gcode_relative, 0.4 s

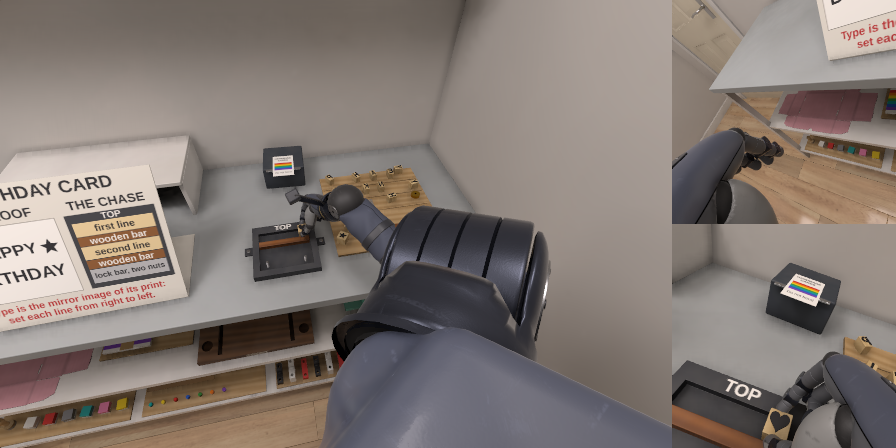R 430 -495 37, 30 24 -92, 63 -78 0, 11, tips 15 28 124, 15 64 125, 7 45 63, -10 42 56, -22 41 51. L 611 228 99, 0 0 -100, -100 0 0, 96, tips 15 12 123, 21 -106 124, 4 -106 125, -13 -107 122, -28 -104 102. Base. Head -60 48. Camera 89 -68 654, 33 -58 -75, -87 -50 0

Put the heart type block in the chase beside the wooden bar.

T1 G91 G1 X-0.2 Y-2.0 Z-3.4 A0.0 B0.0 C0.0 S0.0
